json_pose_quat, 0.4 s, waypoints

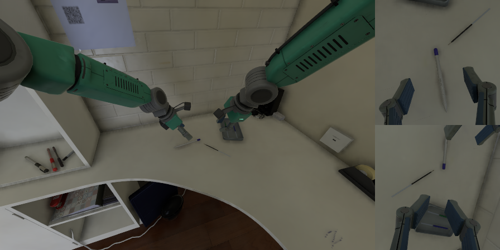R 517 -234 156, 42 17 -89, 90 5 43, 26. L 584 -102 87, 12 -53 -84, -97 -23 0, 72. Base. Camera 128 -19 498, 76 -15 -63, -20 -98 0
{"right": {"position": [0.517, -0.234, 0.156], "rotation": [0.098, 0.657, 0.718, 0.210], "gripper": 0.026}, "left": {"position": [0.584, -0.102, 0.087], "rotation": [0.176, 0.751, -0.597, 0.223], "gripper": 0.072}, "base": [0.000, 0.000, 0.000]}

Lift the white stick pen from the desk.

{"right": {"position": [0.518, -0.234, 0.156]}, "left": {"position": [0.582, -0.082, 0.013], "rotation": [0.150, 0.755, -0.612, 0.182], "gripper": 0.028}}
